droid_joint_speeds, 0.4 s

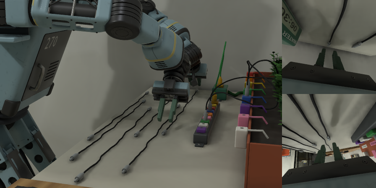R joints 112 -2 -125 68 92 -104 -14, 498 -141 48, -11 -74 -67, 99 -14 -1, 24. L joints 113 35 -124 79 59 -89 -44, 575 429 47, 10 74 -67, -99 14 0, 24. Torso joints 436. Base. Camera 606 -1312 386, -15 96 -22, 99 15 0

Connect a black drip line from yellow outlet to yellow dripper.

[-0.04, 0.04, -0.03, -0.01, -0.04, 0.04, -0.02, 0.83, -0.04, -0.01, -0.01, -0.07, -0.02, 0.04, -0.02, 0.79, 0.000, 0.000, 0.000, 0.000]
